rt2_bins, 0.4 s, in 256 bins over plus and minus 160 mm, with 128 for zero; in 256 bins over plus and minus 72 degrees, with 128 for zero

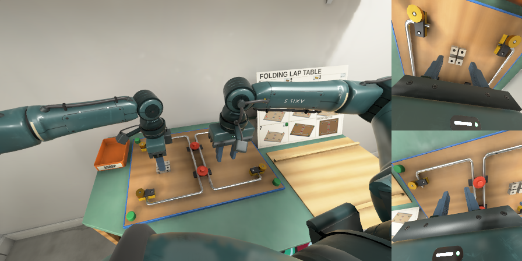R 361 -213 106, -1 0 -100, 9 100 0, 36. L 447 -21 67, -1 -1 -100, 100 -10 -1, 62. Base. Head -19 41. Camera 109 -27 472, 71 -24 -66, -32 -95 0

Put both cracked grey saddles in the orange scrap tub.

0 128 128 128 128 128 128 172 128 128 100 129 128 128 112 128 128 128 128 128
